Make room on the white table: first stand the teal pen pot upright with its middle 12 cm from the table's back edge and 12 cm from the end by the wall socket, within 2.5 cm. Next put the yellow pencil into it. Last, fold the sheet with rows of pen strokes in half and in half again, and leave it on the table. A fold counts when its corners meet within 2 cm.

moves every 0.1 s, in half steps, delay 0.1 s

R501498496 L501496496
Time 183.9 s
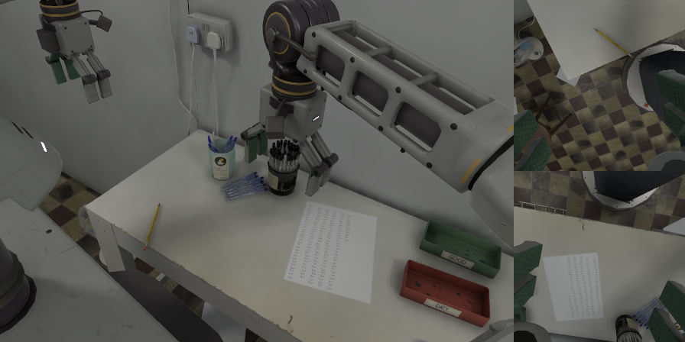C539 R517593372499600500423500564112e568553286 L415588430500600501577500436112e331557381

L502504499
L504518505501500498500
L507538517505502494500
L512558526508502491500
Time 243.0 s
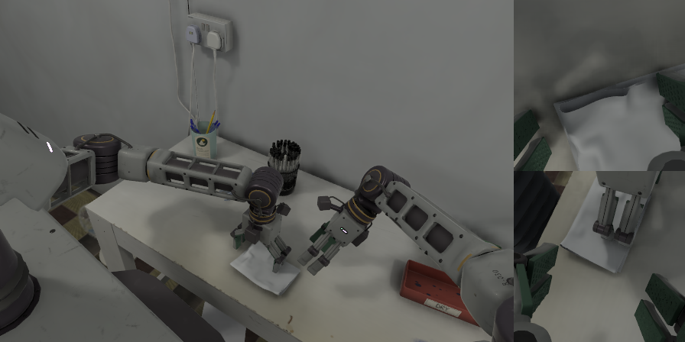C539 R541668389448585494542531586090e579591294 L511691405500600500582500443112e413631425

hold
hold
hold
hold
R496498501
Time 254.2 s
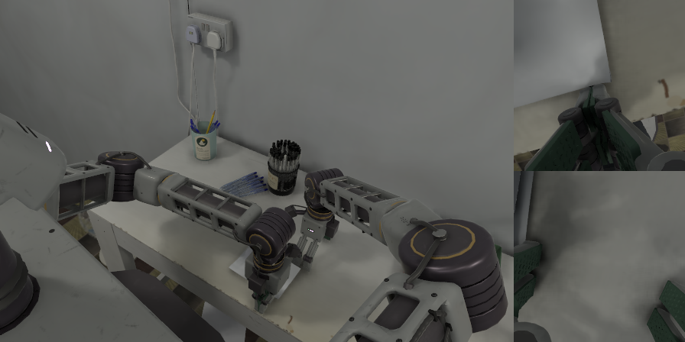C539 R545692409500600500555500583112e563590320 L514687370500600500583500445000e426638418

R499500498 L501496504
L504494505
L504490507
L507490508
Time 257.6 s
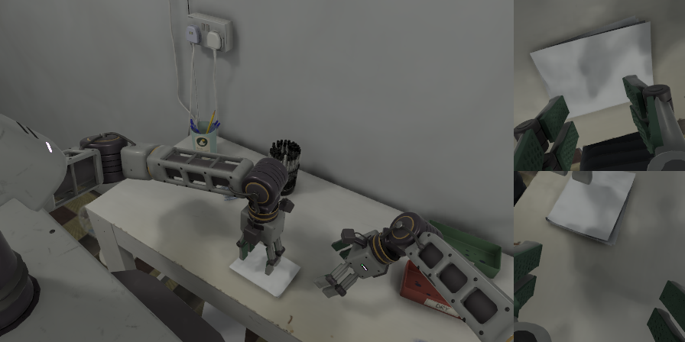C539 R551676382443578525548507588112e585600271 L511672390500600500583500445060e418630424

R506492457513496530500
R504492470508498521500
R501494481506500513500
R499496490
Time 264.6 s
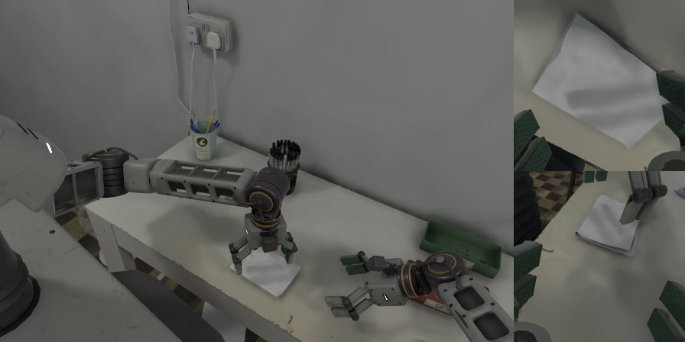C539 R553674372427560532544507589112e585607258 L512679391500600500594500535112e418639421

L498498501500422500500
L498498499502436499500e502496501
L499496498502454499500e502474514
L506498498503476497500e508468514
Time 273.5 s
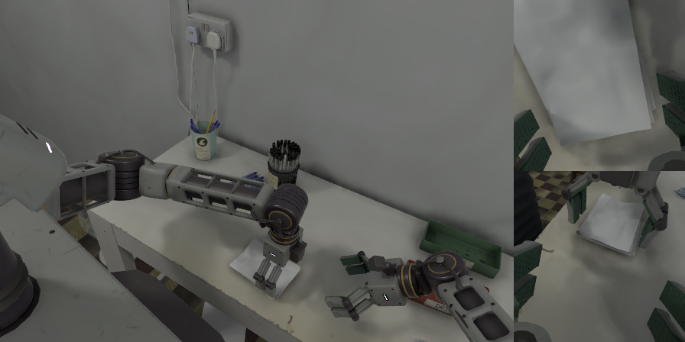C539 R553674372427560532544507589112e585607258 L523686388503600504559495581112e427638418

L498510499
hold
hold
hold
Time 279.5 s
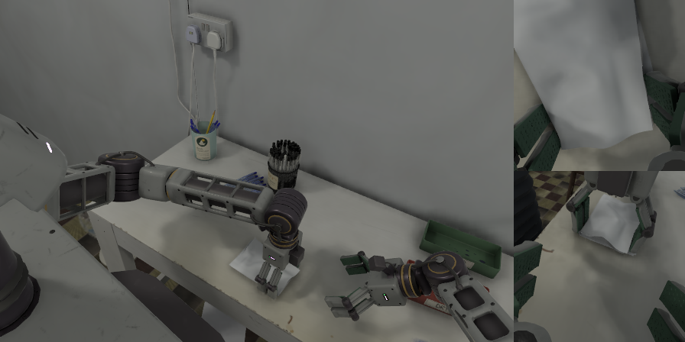C539 R553674372427560532544507589112e585607258 L523688388503600504559495581090e427638418

hold
hold
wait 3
L498498501496500501500
L498500501493500504500
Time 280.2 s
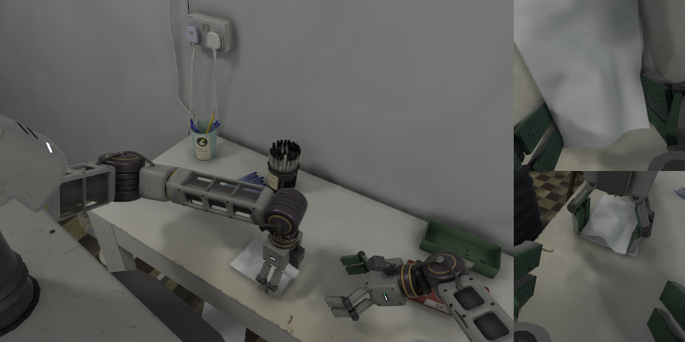C539 R553674372427560532544507589112e585607258 L523688388502600504559495581090e427638418

L498500501492500507500
L498500499492500507500
hold
L496498501
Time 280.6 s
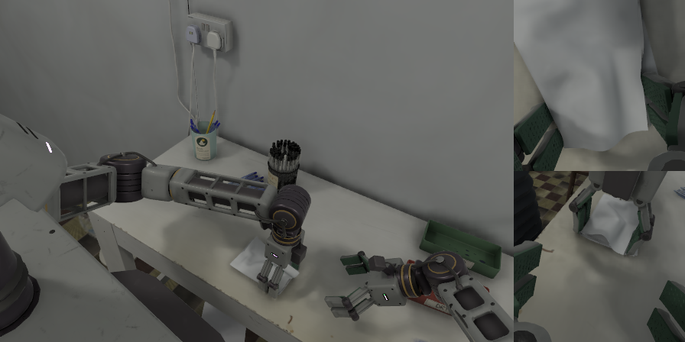C539 R553674372427560532544507589112e585607258 L524688388498600499559502581090e428639417

L496496501
L498494501500500500496
hold
L498496499
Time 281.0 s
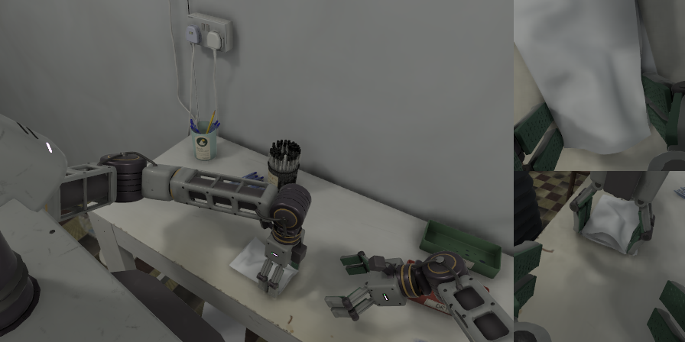C539 R553674372427560532544507589112e585607258 L523688388498600498559503581087e428638417

L498496499500500500495
hold
hold
hold
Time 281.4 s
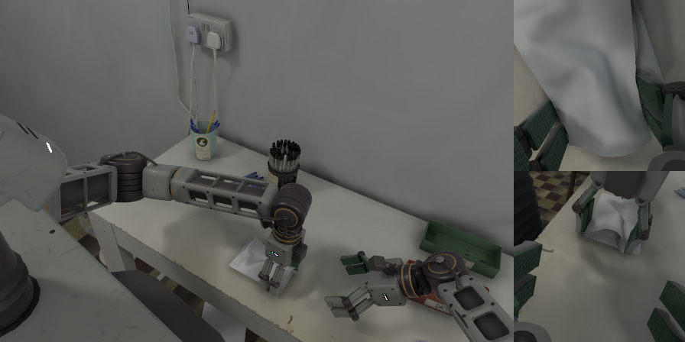C539 R553674372427560532544507589112e585607258 L524687388498600498559503581082e429638417

L498498501500500500496
hold
L496500499
L496498499498500501497
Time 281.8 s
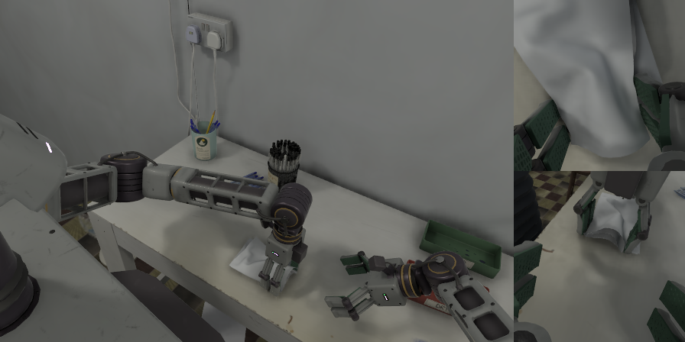C539 R553674372427560532544507589112e585607258 L524687388498600498559503581078e429638417

hold
hold
hold
hold
L498500499501500498513
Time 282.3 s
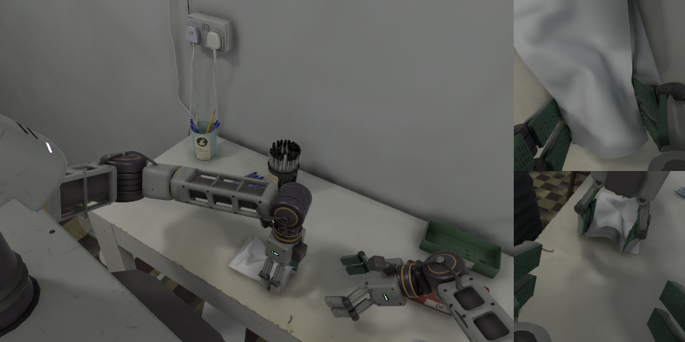C539 R553674372427560532544507589112e585607258 L524687388498600498559503581075e429638417

L498498499501500498525
L496494501503500497500
L498490501505500496521
L498488501505500496500
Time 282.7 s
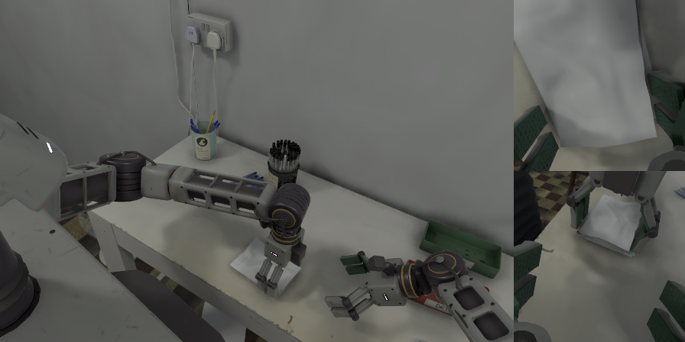C539 R553675372427560532544507589112e585607258 L523687388500600500559500581102e428638418

L498488501507500496500
L498492501505500496500
L498494499503500497500
hold
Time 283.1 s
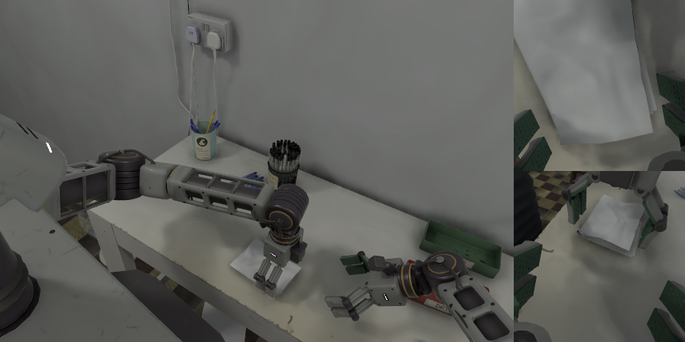C539 R553674372427560532544507589112e585607258 L524685388502600504559495581112e427637418

hold
hold
L498492499
L497488497502500499500
L496482493503500497500
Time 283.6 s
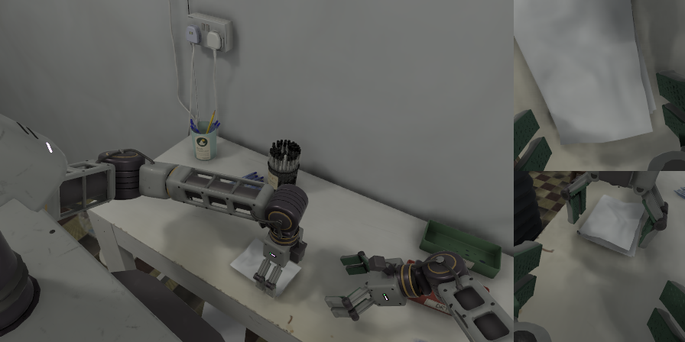C539 R553675372427560532544507589112e585607258 L524685388503600505559495581112e427637418

L495478489503500497470
L495482489505500496500
L495490489505500496460
L493502492503500497460
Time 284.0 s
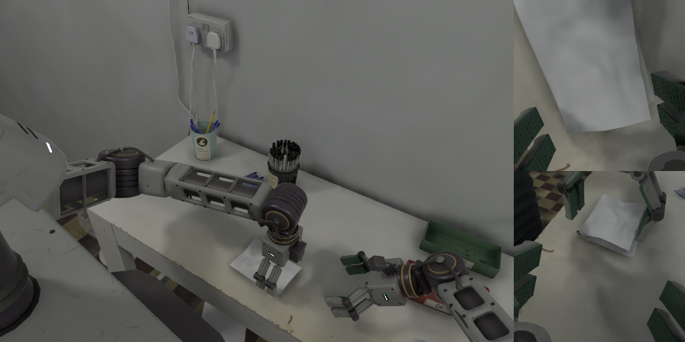C539 R553674372427560532544507589112e585607258 L523681386505600508559491581098e428636419

L494510495503500497474
L495516497
L496516499
L496512501
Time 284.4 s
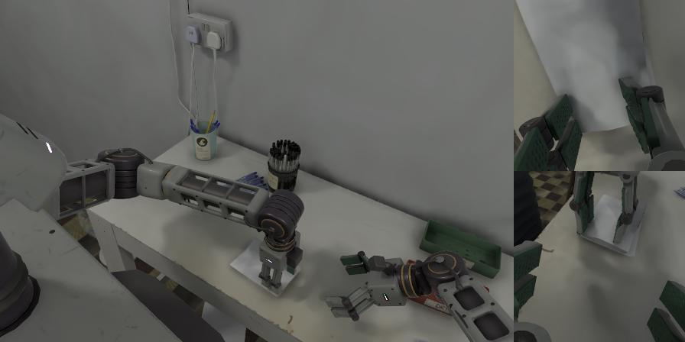C539 R553674372427560532544507589112e585607258 L522684385507599510558488580052e427637419

L496508501
hold
hold
hold
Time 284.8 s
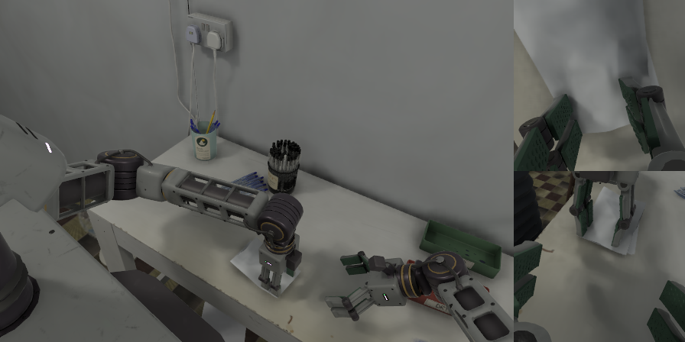C539 R553674372427560532544507589112e585607258 L522685385507599510558488580052e426638418

L498496499
L498488501
L499482502
L500480506
L502484508
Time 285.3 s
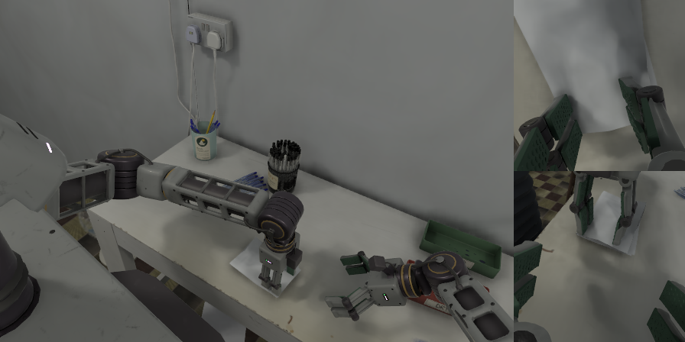C539 R553675372427560532544507589112e585607258 L523684385507599510558488580052e427637419

L505492511500500500540
L505498509500500500540
L502498506500500500540
L499496502499500498540
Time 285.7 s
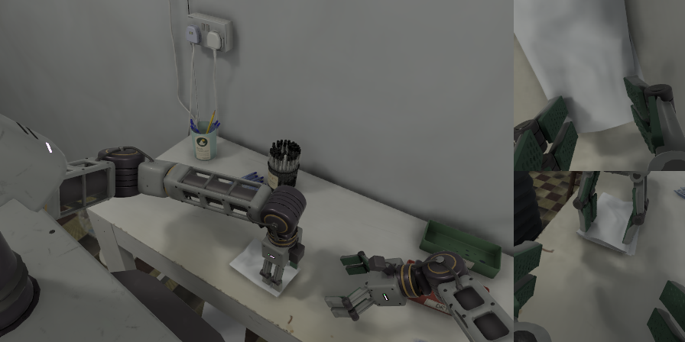C539 R553674372427560532544507589112e585607258 L524682387507599510558488580070e427636419

L498496501499500498523
L498498499
hold
hold
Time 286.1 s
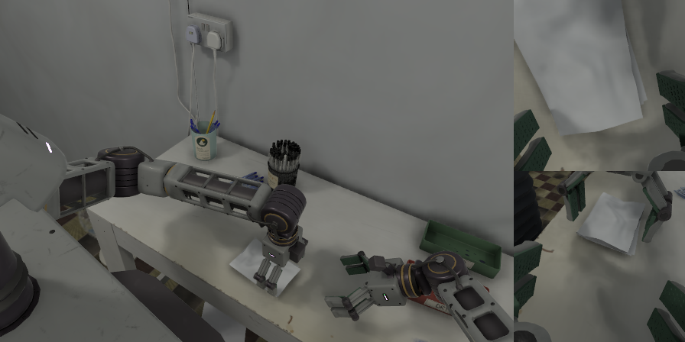C539 R553674372427560532544507589112e585607258 L524682388507599510558488580112e427636419

L492494502499504502500
L484490509499510502500
L475486516497520503500
R496496501500498500490 L466484520493528506500e472494512
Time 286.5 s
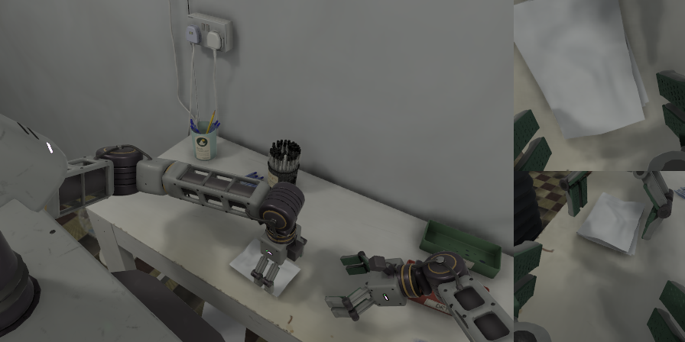C539 R554675372427560532544507589112e585607258 L522681389506599509563489577112e426635420

R493494506495498497500 L461480522492532509500
R491492511489498493483 L459480525492532509485
R485486521482498489500 L460480527495532504500
R479482529476496484488 L460482527498534499472
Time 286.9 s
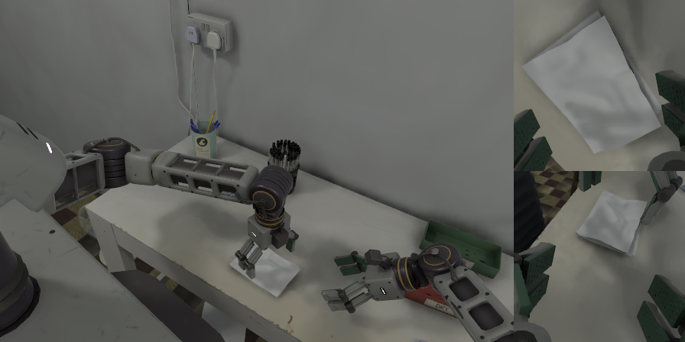C539 R552674374428564527543511590092e585606261 L514677394502600502580497560107e419633423

R476480532473494479500 L460486527500532494500
R475478535470494478486 L462488526501532489488
R473480537468494478500 L462490526502532487500
R472484538468494478483e474462602 L462490526502532487481
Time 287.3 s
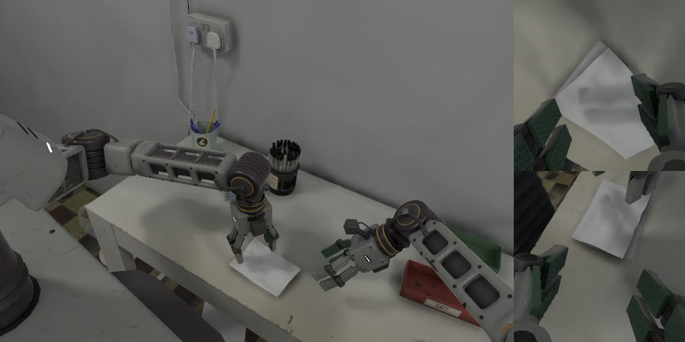C539 R547670382438578509542524588070e584599276 L506675400509600501592491537070e407630426

R467492543470496478500e465466606 L464490527504532486500
R460498549471496479483e456488611 L464490527504530484481
R455504553471496479500e448518613 L464490525502530485500
R454510555471496479491e439536610 L466492525502530485487
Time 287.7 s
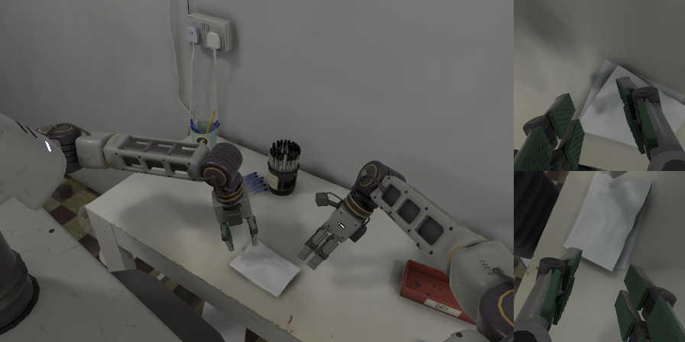C539 R540669392451586487543537582044e577592299 L498673406521598501597480513042e391627427

R456512549473496485500e433540603 L471492521502528485500
R458516540474496489500e427534593 L474494518502526487500
R462514534476498490497 L482494516500522487492
R464516527477498494500 L489500512496520487500
